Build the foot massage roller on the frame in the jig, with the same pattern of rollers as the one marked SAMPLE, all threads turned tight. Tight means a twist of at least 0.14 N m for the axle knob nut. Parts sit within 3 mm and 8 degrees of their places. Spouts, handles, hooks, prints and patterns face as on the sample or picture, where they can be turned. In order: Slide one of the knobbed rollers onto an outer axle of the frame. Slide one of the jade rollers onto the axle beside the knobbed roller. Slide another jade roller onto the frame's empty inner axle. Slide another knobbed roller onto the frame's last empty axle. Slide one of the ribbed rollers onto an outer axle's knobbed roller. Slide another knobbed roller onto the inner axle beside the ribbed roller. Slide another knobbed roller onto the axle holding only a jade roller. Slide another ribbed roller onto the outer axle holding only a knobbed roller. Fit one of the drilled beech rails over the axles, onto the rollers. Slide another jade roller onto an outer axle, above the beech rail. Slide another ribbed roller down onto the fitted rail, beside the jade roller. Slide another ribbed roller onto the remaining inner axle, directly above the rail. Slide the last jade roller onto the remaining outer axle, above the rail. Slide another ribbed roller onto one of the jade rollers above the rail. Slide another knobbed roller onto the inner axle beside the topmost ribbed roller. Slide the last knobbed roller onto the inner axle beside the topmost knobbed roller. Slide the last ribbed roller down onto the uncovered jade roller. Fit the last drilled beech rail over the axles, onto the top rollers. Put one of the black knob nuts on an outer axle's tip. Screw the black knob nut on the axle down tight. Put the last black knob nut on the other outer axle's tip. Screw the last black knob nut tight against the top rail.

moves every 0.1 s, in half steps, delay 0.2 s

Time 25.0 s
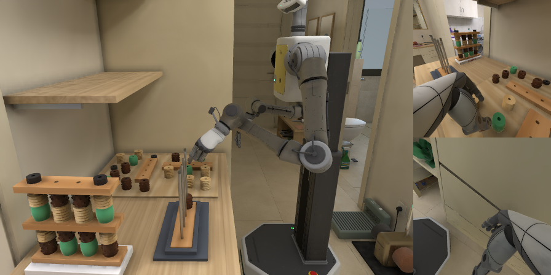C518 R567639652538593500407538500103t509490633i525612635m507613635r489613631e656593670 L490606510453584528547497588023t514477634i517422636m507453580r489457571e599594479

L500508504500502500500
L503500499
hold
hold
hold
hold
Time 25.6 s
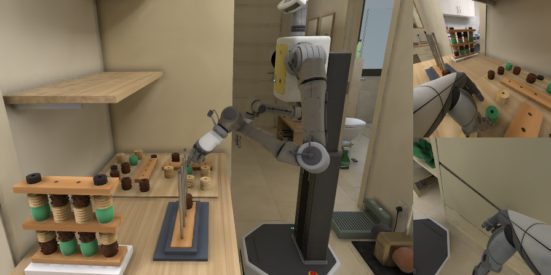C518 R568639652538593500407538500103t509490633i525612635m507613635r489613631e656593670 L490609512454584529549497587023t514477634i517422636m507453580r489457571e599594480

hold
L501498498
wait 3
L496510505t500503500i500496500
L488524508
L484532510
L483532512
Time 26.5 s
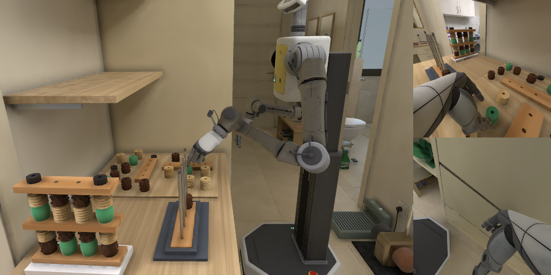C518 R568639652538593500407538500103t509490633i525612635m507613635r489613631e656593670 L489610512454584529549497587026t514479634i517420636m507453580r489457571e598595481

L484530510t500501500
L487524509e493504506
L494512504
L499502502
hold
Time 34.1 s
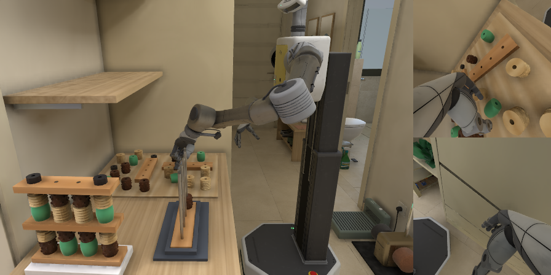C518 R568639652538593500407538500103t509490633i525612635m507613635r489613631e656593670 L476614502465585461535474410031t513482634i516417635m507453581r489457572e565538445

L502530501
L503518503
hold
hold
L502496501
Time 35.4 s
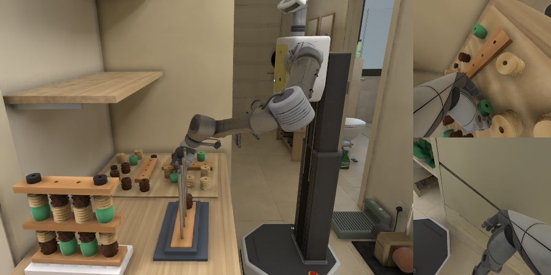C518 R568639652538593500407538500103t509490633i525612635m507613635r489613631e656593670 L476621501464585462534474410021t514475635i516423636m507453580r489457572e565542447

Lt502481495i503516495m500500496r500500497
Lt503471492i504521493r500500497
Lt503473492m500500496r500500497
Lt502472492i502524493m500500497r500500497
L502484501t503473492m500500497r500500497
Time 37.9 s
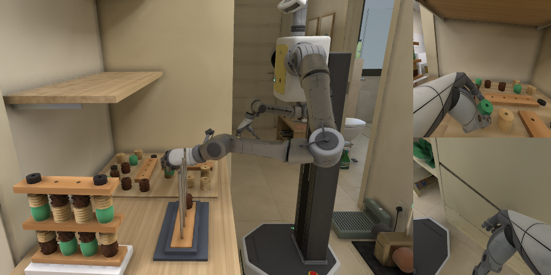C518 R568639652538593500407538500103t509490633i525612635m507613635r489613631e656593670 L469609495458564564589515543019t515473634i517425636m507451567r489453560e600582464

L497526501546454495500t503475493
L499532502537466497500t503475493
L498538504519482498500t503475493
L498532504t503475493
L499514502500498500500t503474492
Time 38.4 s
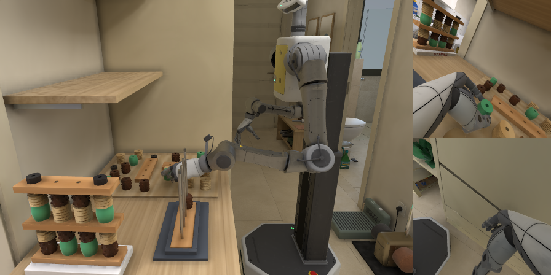C518 R568639652538593500407538500103t509490633i525612635m507613635r489613631e656593670 L468615494441546567573495568019t515474634i517425635m507451567r489453560e604599489

L501500503t503474492
Lt503474493
Lt503475493
Lt503475493
L502498501t503474492
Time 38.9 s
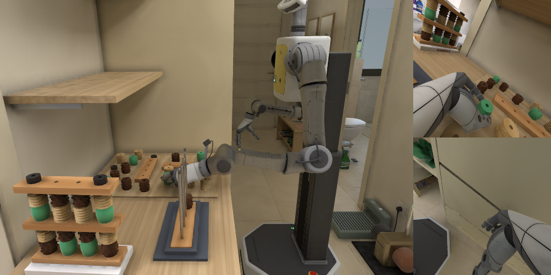C518 R568639652538593500407538500103t509490633i525612635m507613635r489613631e656593670 L468617494440546566572495569019t515474634i517425635m507451567r489453560e604600490

L502502501t503474492
L504506502t503474493
L504508502t503475493
Lt503475493
Lt503474492
Lt504474492
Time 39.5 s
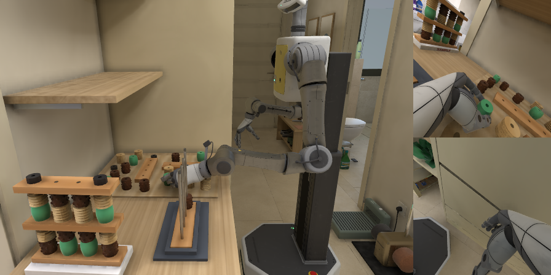C518 R568639652538593500407538500103t509490633i525612635m507613635r489613631e656593670 L468619494441546566572495569019t515474634i517425635m507451567r489453560e604600491

Lt504474492
Lt502483496i501517496
Lt500496499i500504499
Lt500501500i501500500
Li501499500
hold
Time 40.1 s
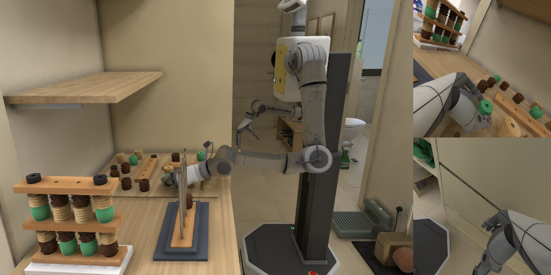C518 R568639652538593500407538500103t509490633i525612635m507613635r489613631e656593670 L468619494440546566572495569022t514475634i517423636m507451567r489453560e604600491

Lt500501500i500499500
Lt499503500i500497500
Lt499507500i500494500m500501505r500502504
Lt499505500i499496500m500502508r500503507
Lt500502500i499499500m500502508r500503507
Lm500500506r500501506
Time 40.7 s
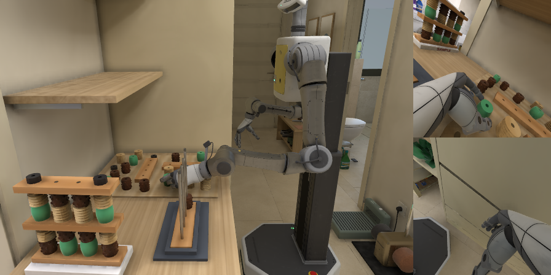C518 R568639652538593500407538500103t509490633i525612635m507613635r489613631e656593670 L468619494440546566572495569030t513481634i517417636m507453572r489455564e604600491

Lm500500504r500500504
Lm500500503
hold
hold
L517486486
L530472472497496497500
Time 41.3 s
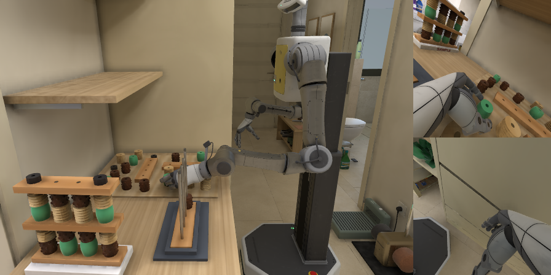C518 R568639652538593500407538500103t509490633i525612635m507613635r489613631e656593670 L468619494440546566572495569029t513481634i516418636m507453580r489456571e604600491

L535456476490478484500
L529448494483460470500e483536589
L518450513478448461500e448538608
L507456523476446460500e421526596
L497468530478448461500r500500501e408510561
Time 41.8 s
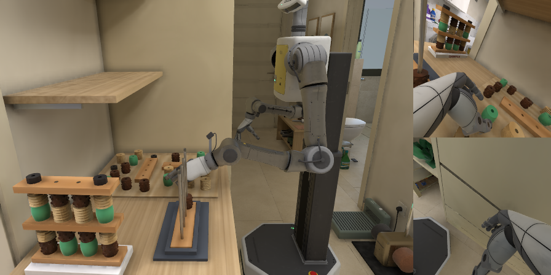C518 R568639652538593500407538500103t509490633i525612635m507613635r489613631e656593670 L474611489437559550558492581029t513481634i516418636m507453580r489456571e603605503

L494476528479450464500e404496526
L490496522482462472500e425490501
L491510516489476482500e449492501
L494512508495488491500e474496504
hold
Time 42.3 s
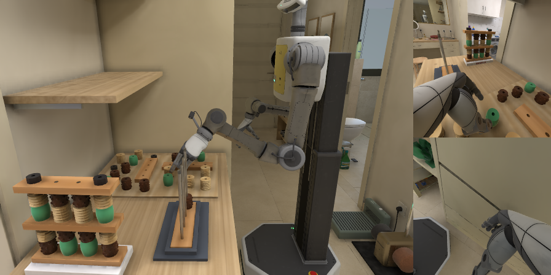C518 R567639652538593500407538500103t509490633i525612635m507613635r489613631e656593670 L474607494445582514519496598029t513481634i516418636m507453580r489456572e584605510

hold
hold
hold
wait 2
L503500499
hold
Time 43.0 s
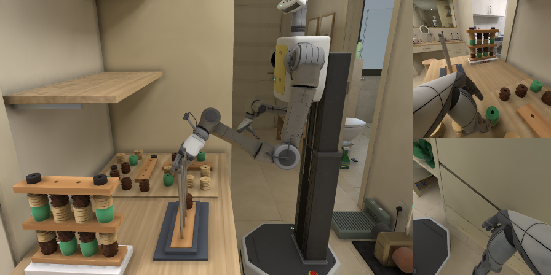C518 R568639652538593500407538500103t509490633i525612635m507613635r489613631e656593670 L473609494446584511515497599029t513481634i516418636m507453580r489456572e583605511

hold
hold
L493512501
L485524504
L480530506
L480530506
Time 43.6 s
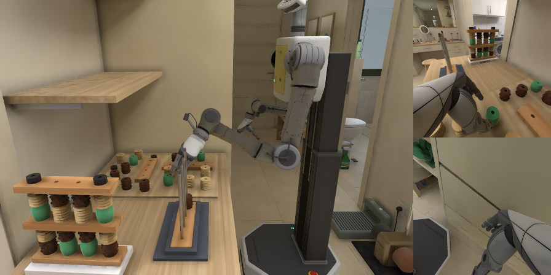C518 R568639652538593500407538500103t509490633i525612635m507613635r489613631e656593670 L472611494446584511515497599029t513481634i516418636m507453580r489456572e583605511

L482528505
L486524502
L493514501
L497504501500500500500
L502498501
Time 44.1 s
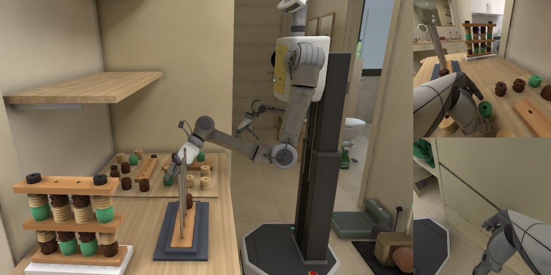C518 R568639652538593500407538500103t509490633i525612635m507613635r489613631e656593670 L467618495447584511515497599029t513481634i516418636m507453580r489456572e581605513

hold
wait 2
Lt501496500i500505500
Lt501493500i500508500
Lt502490500i500510500
Lt501493500i500511500
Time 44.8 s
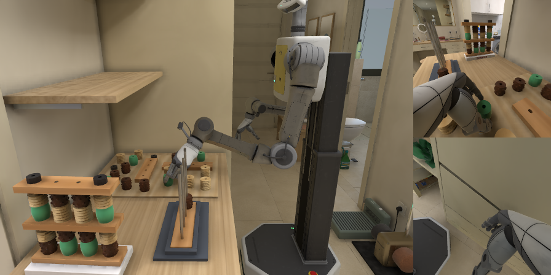C518 R568639652538593500407538500103t509490633i525612635m507613635r489613631e656593670 L467618495447584511515497599026t514479634i516421636m507453580r489456572e581605513

Lt500492498i501510497r500500499
Lt501482495i503519494m500500497r500500497
Lt502472492i504525491
Lt502473492m500500496r500500497
L502484501t501481495i502517495m500500497r500500497
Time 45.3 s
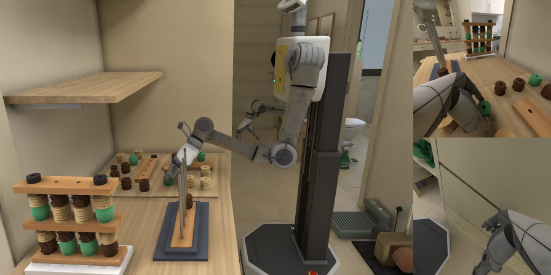C518 R568639652538593500407538500103t509490633i525612635m507613635r489613631e656593670 L467618495447584511515497599021t514477634i517426635m507453578r489456570e581605513

L502460501t500489498i501510498m500500497r500500497e486494491
L503434497t500489498m500500497r500500497e477490487
L505412494t501487497i502512497m500500497r500499497e466488487
L509404480t501484496i502515496m500500497r500499497e464486483
L517404464t501482496i502518495m500500497r500499497e467484472
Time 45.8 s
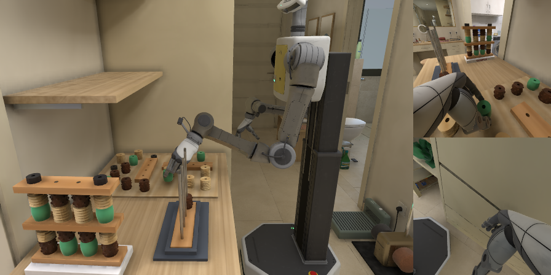C518 R568639652538593500407538500103t509490633i525612635m507613635r489613631e656593670 L467607495446584511515497599021t514476634i516425636m507453572r489456564e577603511

L522410446t501479495i502520494m500499497e475482460
L527416436t502477494i503522493r500499498
L531420428t502474493i504524492m500499498
L532422426t502474493m500499499r500499499
L531422428498502499500t502474493
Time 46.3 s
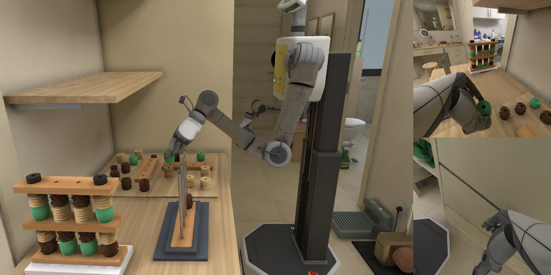C518 R568639652538593500407538500103t509490633i525612635m507613635r489613631e656593670 L472587483447584511516497599021t514476634i516426635m507452568r489454561e571599501

L531422428t502474493e483468441
L531424428t502474493e484466440
L532424426t502474493e485464442
L532434420t502474493e492466446
L534448412t502474493e505468447
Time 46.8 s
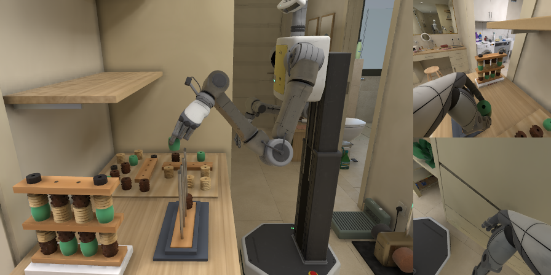C518 R568639652538593500407538500103t509490633i525612635m507613635r489613631e656593670 L479568464447584512517497599021t514476634i517426635m507451568r489454560e567591487

L536472408t502474493e522480453
L534500408t502474493
L526520420t502474493
L515526443t502474493
L507520470t502474493
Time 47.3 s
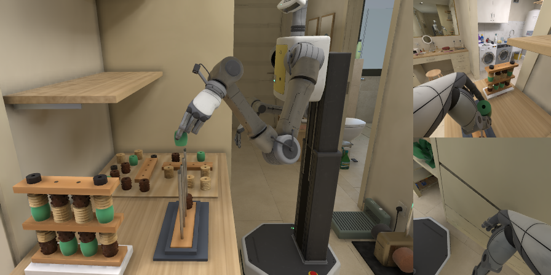C518 R568639652538593500407538500103t509490633i525612635m507613635r489613631e656593670 L487561441447584512517496599021t514476634i517426635m507451568r489454560e572586477

L502508490t502474493
L502500501t502474493
Lt502474493
Lt502474493
Lt502474493
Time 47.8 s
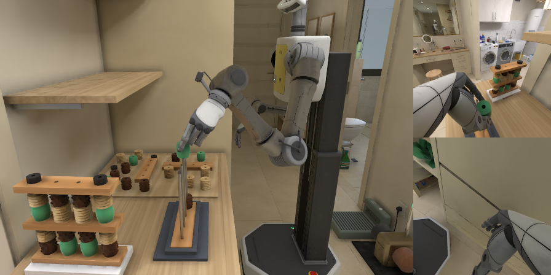C518 R567639652538593500407538500103t509490633i525612635m507613635r489613631e656593670 L488565435447584511517497599021t514476634i517426635m507451568r489454560e574587476

Lt502474493
Lt502474493
L503496503500502500500t502474493
Lt502474493
Lt502474493
L502498501t502474493
L500500500t502474493
L501504503t502474493
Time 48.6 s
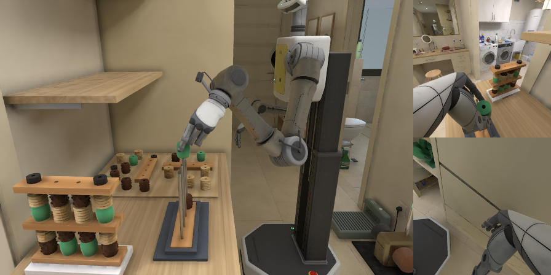C518 R568639652538593500407538500103t509490633i525612635m507613635r489613631e656593670 L488565435447584512517497598021t514476634i517426635m507451568r489454560e575587476

L501506503t502474493
L503508503t502474493
L504506502t502474493
L503502503t502474493
Lt502474493
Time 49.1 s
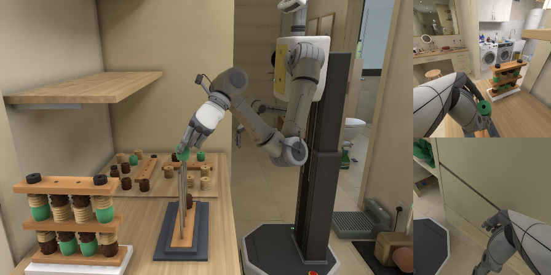C518 R568639652538593500407538500103t509490633i525612635m507613635r489613631e656593670 L488567435447584512517497598021t514476634i517426635m507451568r489454560e575588477

L501498503t502474493
Lt502474493
L504502502t502474493
L504524502t502474493i503523493
L504552502t502474493
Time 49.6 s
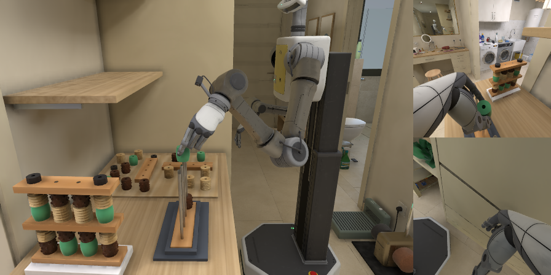C518 R568639652538593500407538500103t509490633i525612635m507613635r489613631e656593670 L488568435447584512517497598021t514476634i517426635m507451568r489454560e576588477

L501578503t502474493e540530527
L501590503t502474493e545532532
L504596502t502474493e545532536
L504598502t502474493e540530538
L503598503t502474493e536526536
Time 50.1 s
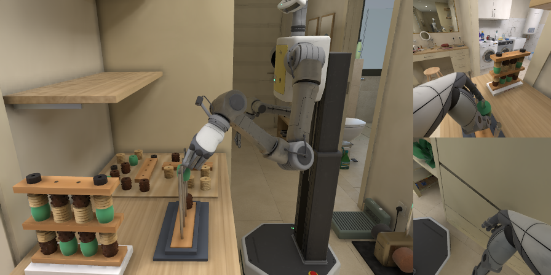C518 R568639652538593500407538500103t509490633i525612635m507613635r489613631e656593670 L488587435447584512517497598021t514476634i516426635m507451568r489454560e585595484

L501592503t502474493e531522534
L504576502t502474493e522516528
L504556502t502474493e515512520
L504538502t502474493
L501526503t502474493
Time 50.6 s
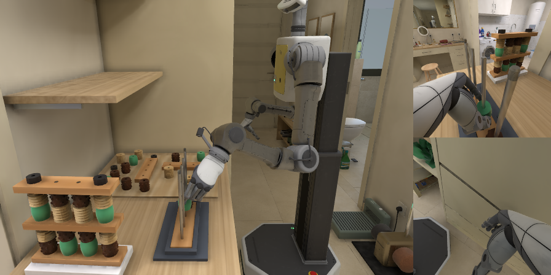C518 R568639652538593500407538500103t509490633i525612635m507613635r489613631e656593670 L488609435447584512517497598021t514476634i516426635m507451568r489454560e592600492

L501512503t502475493
Lt502475493
L501506503t501476493i504524492
Lt501476493
Lt501483496i502517496
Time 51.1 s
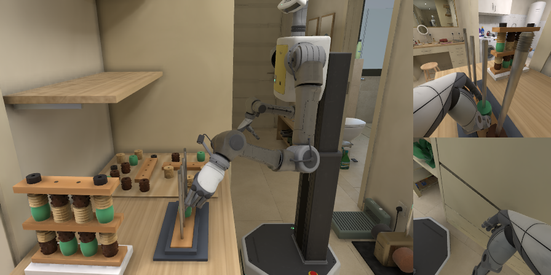C518 R568639652538593500407538500103t509490633i525612635m507613635r489613631e656593670 L488612435447584512517497598020t514475634i517426635m507451568r489454560e592601493

L502504501t500495499i500505499
L503504499t500501500i499500500
Li499500500
hold
hold
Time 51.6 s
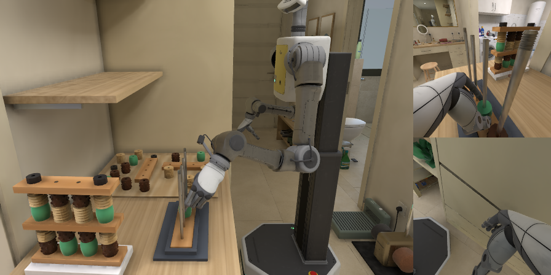C518 R568639652538593500407538500103t509490633i525612635m507613635r489613631e656593670 L488613434447584512518497598022t514476634i516424636m507451568r489454560e593601493

hold
hold
L528494497t500501500i501499499
L552490497
L563484527499504502500t500501500
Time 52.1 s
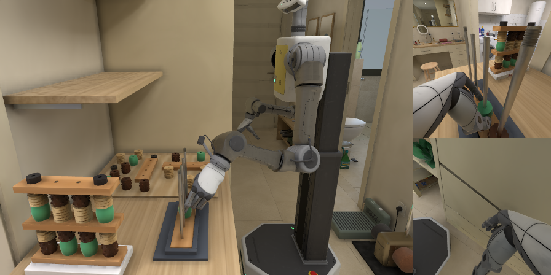C518 R567639652538593500407538500103t509490633i525612635m507613635r489613631e656593670 L490613434447584512517497598023t514477634i516424635m507451568r489454560e594601493

L554482564499510502500i499498500m500501505r500502504
L533484595500516500500i499499501m500501506r500503507e551512532
L513488610500518500500t500499500m500500506r500503507e535510534
L504492616501518498500m500500506r500501506e525512540
L502492615501518498500m500500506e518512543
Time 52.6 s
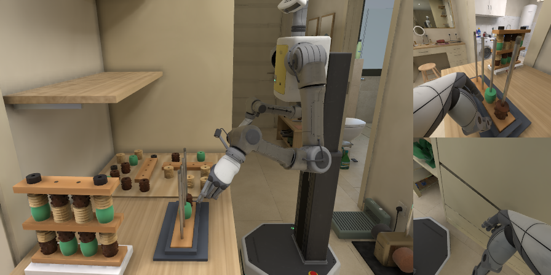C518 R568639652538593500407538500103t509490633i525612635m507613635r489613631e656593670 L500610450448584516526498597024t514477634i516422636m507452573r489457567e607604500

L502490615503518499500m500500502r500499503e517512545
L502490615502518501500m500500502e523506526
L504490616502518501500e527500508
L504492616500518500500e523500508
L502490615500518500500m500500501e517498497
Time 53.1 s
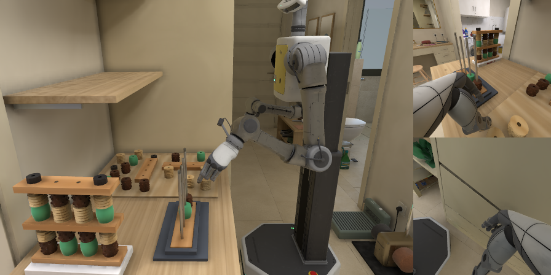C518 R568639652538593500407538500103t509490633i525612635m507613635r489613631e656593670 L501608480451584523540498592023t514477634i516422636m507453579r489456571e613606508

L502492615503518499500e512498503
L502492615503520499500e503502512
L502490615502520501500e497500501
L502492615502518501500e493502501
L503492614502518501500e486504511
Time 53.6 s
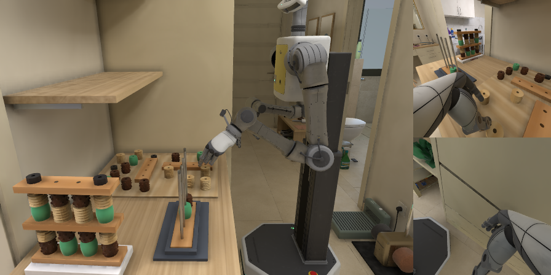C518 R568639652538593500407538500103t509490633i525612635m507613635r489613631e656593670 L502606509455584530553498585023t514477634i516422636m507453580r489456571e615606511

L502492615501518498500e477502503
L502492615501518498500e473502505
L501496613501518498500e473504516
L501502604502518501500e470504504
L498516576502512501500e480502491
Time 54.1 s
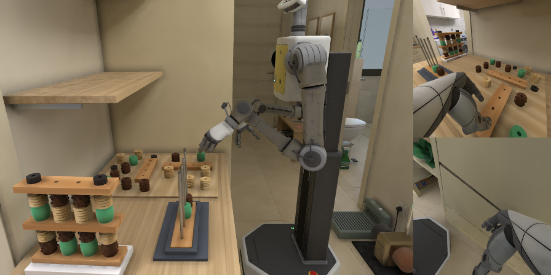C518 R568639652538593500407538500103t509490633i525612635m507613635r489613631e656593670 L502604538460584537565497576023t514477634i516422636m507453580r489456571e610607514

L497530540
L497524516503504499500
hold
hold
hold
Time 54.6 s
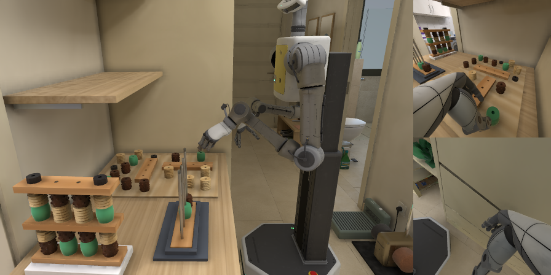C518 R568639652538593500407538500103t509490633i525612635m507613635r489613631e656593670 L502609550463584540569497572023t514477634i516422636m507453580r489456571e608607513

L496510509t499503500i500497500
L492522518t499504500i500496500
L489532524
L488532521e497500505
L489530515e490498489
